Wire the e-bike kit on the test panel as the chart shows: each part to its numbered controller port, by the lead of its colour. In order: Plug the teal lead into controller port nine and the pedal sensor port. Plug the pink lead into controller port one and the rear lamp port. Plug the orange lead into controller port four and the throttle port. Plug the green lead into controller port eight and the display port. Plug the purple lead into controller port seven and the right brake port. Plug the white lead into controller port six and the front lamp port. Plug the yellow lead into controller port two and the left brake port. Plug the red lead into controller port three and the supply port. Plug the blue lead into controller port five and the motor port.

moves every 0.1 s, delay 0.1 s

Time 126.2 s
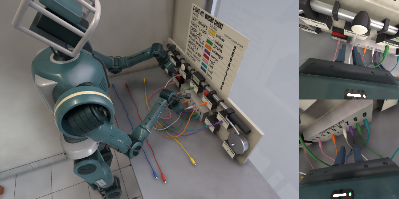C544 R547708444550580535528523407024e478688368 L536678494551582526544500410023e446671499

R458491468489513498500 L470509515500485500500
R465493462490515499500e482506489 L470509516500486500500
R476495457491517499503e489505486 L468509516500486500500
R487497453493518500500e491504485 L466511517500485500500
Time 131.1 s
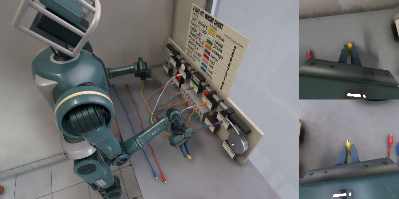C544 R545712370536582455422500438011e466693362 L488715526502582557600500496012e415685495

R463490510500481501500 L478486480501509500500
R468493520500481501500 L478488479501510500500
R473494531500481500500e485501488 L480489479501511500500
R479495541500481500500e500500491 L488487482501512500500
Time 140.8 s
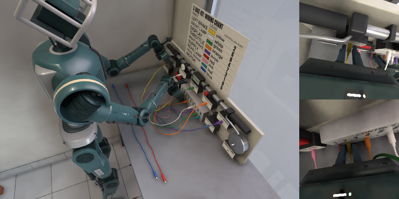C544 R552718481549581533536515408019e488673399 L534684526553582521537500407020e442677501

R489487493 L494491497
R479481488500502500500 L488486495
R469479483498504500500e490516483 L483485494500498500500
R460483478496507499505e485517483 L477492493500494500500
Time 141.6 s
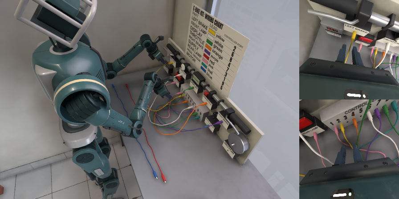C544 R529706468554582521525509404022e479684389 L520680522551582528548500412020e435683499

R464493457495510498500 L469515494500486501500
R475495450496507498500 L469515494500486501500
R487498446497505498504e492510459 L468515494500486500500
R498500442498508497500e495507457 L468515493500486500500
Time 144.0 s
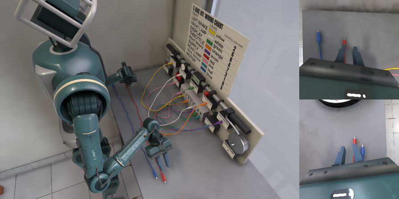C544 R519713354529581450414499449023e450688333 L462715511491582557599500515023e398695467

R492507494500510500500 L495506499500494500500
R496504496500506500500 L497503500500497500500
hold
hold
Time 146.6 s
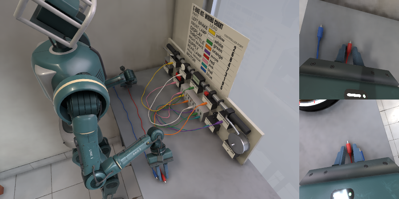C544 R518723347520582446406501467023e446690336 L458724515480582554594500535022e399695466

hold
L498501500499500501500
R498501500 L499501500
R499498501500497501500 L500498499499502501500
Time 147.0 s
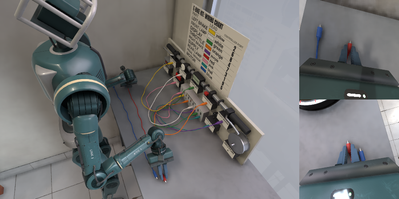C544 R518723347520582446406500466012e447690336 L459724515481582554594500534012e399695466

R501493502500494501500 L500495498500504500500e497499495
R503487503500490500500 L500491498500506500500
R504484505500486500500 L500489498500508500500
R503485508500483500500e502492483 L500486498500511500500e491499498
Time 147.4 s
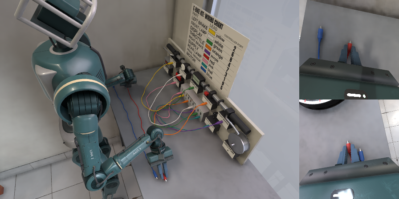C544 R519720348523582448409499459012e447689334 L459722515483582554596501529012e398695465

R502486513499482499500e502492484 L501486499500513500500e491499497
R501488520498482498500e503494489 L504487501501513500500e494499496
R501490526498481498500 L508489506501513500500e497499497
R500491534499481498500 L513488513501514500500e504501506
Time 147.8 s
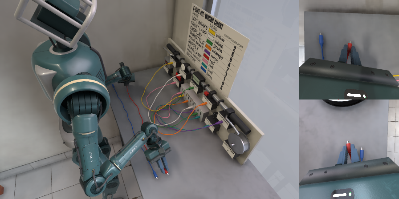C544 R520715353535581453421499439012e448686328 L459717514491582556599501514012e395694465

R499492540499481498500 L519486519500514500500e509502517
R497494546499481498500 L520488521499514500500e510502523
R496495550499481498500 L519492521499514500500
R495495553500481499500 L516495517500514500500
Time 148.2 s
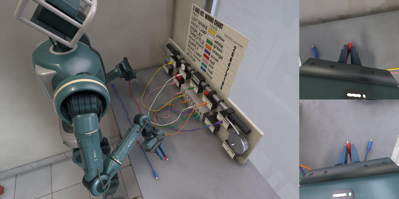C544 R519711370550579464443499418012e451687330 L466711521504582557600501492012e398695470

R496495555500481499500 L515496515500513499500
R499496556500482499500e517508528 L515496515500514499500
R500496556500484499500e518507530 L515496515499514500500
R495496557500484500500e514506532 L516497514499514500500
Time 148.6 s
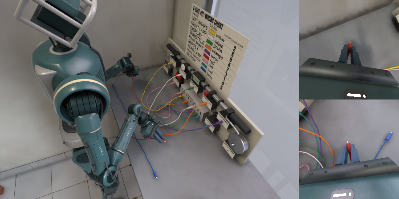C544 R517709390558578477464499407012e457690340 L472709527514582555597500475012e399695478

R488495557501483500500e509506531 L517497514500514500500
R487495556501483500500e508505532 L516498514500514500500
R490495556501484501500e510503534 L517498513500514500500
R492496557500486503500e510500538 L519499513500514500500
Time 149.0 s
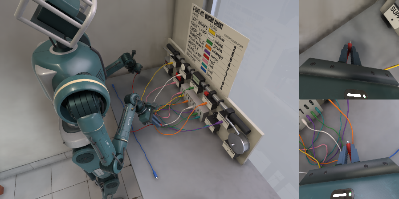C544 R514708416563577493489500401012e461693354 L480708534526582550588500453012e400694486

R492497556500487504500e509498540 L520500513500514499500
R493497556500488504500e508497542 L520500513500514499500
R496497556500490503500e509494543 L521501513500513500500
R504498555499493503500 L523501513500513500500
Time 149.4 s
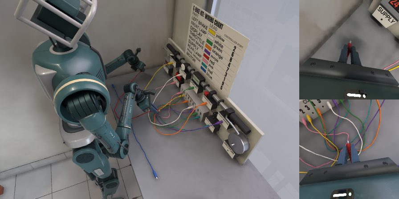C544 R510707440559580504508499400012e465692371 L488708539536582544577500436012e402692494

R513501552498495502500e517485543 L525502513500514500500
R525504547498493501500e523482535 L527504512500515500500
R534507541498490500500e529479526 L528504512500514500500
R543510533497490499500e529478520 L529504512499514499500
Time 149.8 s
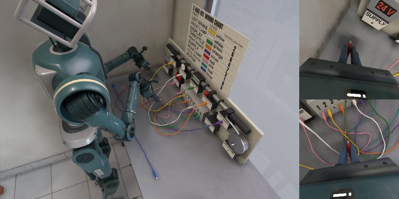C544 R515707462556582508518497402012e472686389 L498709545544582536562500422012e407689502

R543510525497491499500e525480517 L527504511500513499500
R529506514 L516503507500508500500
R512502504500498500500
L500499500
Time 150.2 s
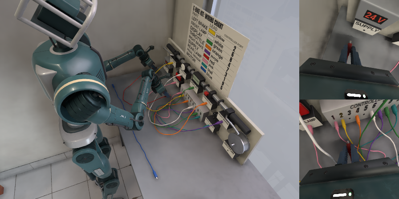C544 R530711473556582511529493405012e482678397 L508711549550582528549500413012e414685508

hold
hold
hold
hold
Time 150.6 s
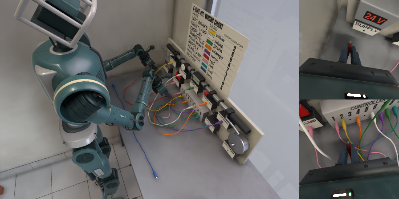C544 R531711474556582512530493405012e482678397 L509711549550582527548500412012e414685508

R500501500
hold
hold
hold
Le502502494
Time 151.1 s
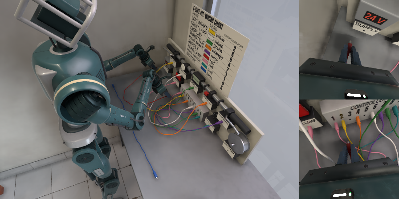C544 R531711474556582511530493405012e482678397 L509710549550582527548500412012e414685508

Le508506484
L500500499e513509476
L501500499e516509473
Le518507473
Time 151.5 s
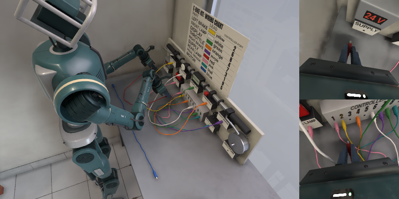C544 R531711474556582511530493405012e482678397 L509711549550582527548500412012e417687503

L500500500500500500500e515504478
Le508502488
hold
hold
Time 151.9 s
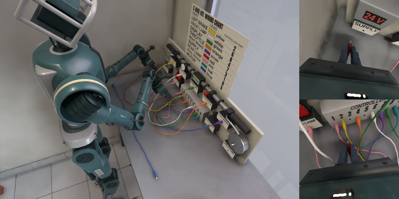C544 R531711474556582511530493405012e482678397 L509711549550582527548500412012e423689494

R518504508498497499500 L509501504500504500500
R534508515497494499500 L517503507500508500500
R536508516497494499500 L518504508500509500500
R527506512498496499500 L513503506500507500500
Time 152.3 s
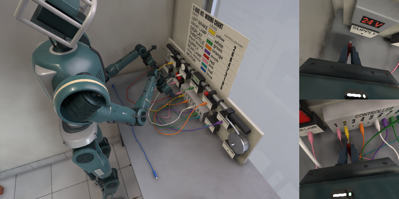C544 R540713477556582512534490407012e485675400 L513711551552582523542500409012e425688497

R514502506 L507500503
R505500502500499500500
hold
hold
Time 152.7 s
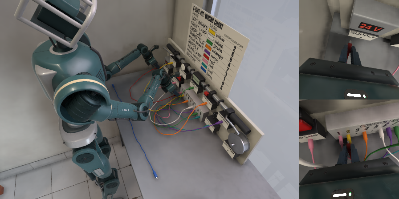C544 R545714480556582512537489408012e487670404 L516712552553582521537500407012e428686499

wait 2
R504503494 L503501493
R509505488 L507501488
R512506484 L509501484
R512506485500500499500 L509500486
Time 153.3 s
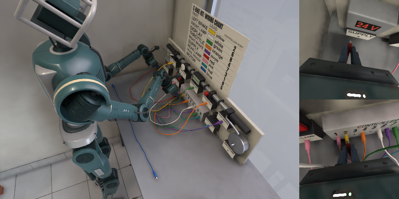C544 R547715478556582512537488408012e488671402 L517712550553582521537500407012e428686498

R510508492 L509501491
R509508498 L509501498
R507505502 L508502501500500499500
R506502502 L506501502
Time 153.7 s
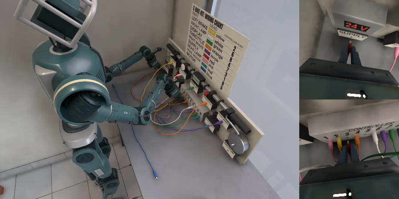C544 R551718474557581512537488408012e489672400 L521713546553582521538500407012e430686496

R505500502 L504500501
R505499501 L504499501
R505500501 L505500502
R505501502 L506500502
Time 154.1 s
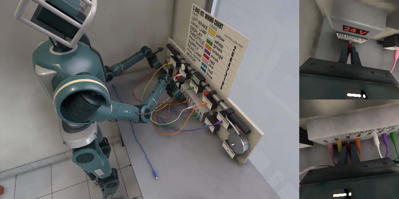C544 R554719474557581512537488408012e490670401 L523713547553582521538500407012e432685497

R506501503 L507500502
R508500504500500500500 L508500503
R510500504 L510500504
R512501505 L511500504
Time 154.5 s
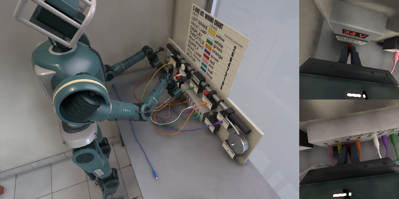C544 R555719475557582512537488408012e490668403 L524713547553582521538500407012e434684498

L510500504
hold
hold
R506501502 L505500502
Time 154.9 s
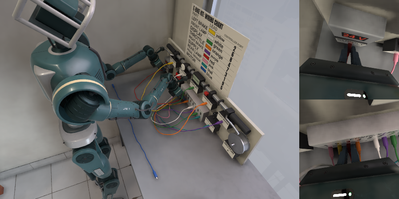C544 R556719475556582511537488408012e491667404 L526713548552583521538500407012e435683498

R503501501 L502500501
R501501500 L500500500
R499501500 L498500499
R498501500
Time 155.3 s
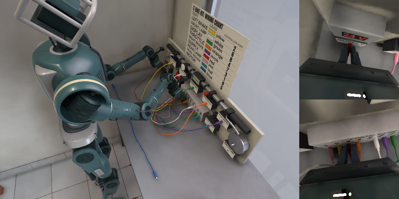C544 R556719475557582512537488408012e490668403 L526713548553582521538500407012e434684498

hold
hold
R499501500500500500514 L499500499500500501515
R500501500500500501508 L499500499500500501508
